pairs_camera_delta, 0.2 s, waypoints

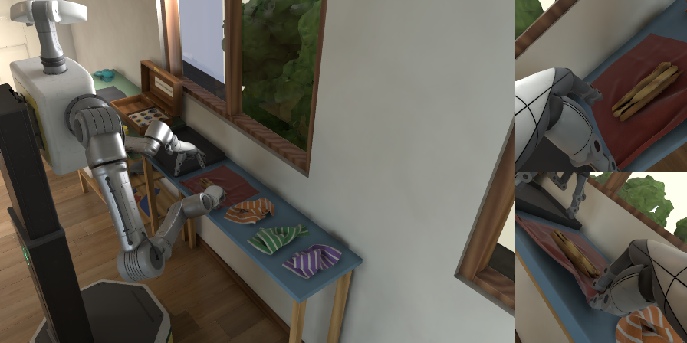R -162 131 1789, 11 53 84, 31 -82 48, 0, tips 17 44 135, 26 54 136, 7 52 136, -11 47 60. L -278 -8 1906, 0 82 57, -85 31 -43, 102, tips 9 8 133, 25 -109 136, 7 -111 135, -11 -44 71. Base. Camera 1137, 3 -83 -56

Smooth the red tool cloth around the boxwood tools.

R: position x=+0 y=+0 z=+0 thumb thumb_x=+2 thumb_y=+14 thumb_z=-4 index index_x=-2 index_y=-7 index_z=-3 middle middle_x=+0 middle_y=-6 middle_z=-4 ring ring_x=+0 ring_y=+0 ring_z=+0 | L: position x=-2 y=+1 z=+1 grip=-18 thumb thumb_x=+2 thumb_y=-11 thumb_z=+0 index index_x=+0 index_y=+7 index_z=-1 middle middle_x=+0 middle_y=+12 middle_z=+0 ring ring_x=+0 ring_y=+0 ring_z=+0
